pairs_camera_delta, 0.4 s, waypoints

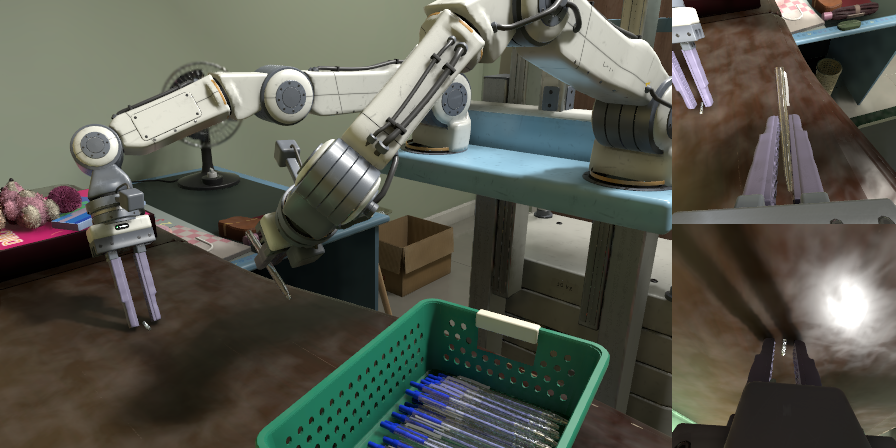R -272 130 775, 28 96 -4, 80 -21 55, 19. L -90 46 733, -38 36 86, 85 -23 47, 10. Camera 387, -2 -94 -33

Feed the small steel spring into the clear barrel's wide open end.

R: position x=+0 y=+0 z=+0 grip=-19 | L: position x=+0 y=+0 z=+0 grip=-3
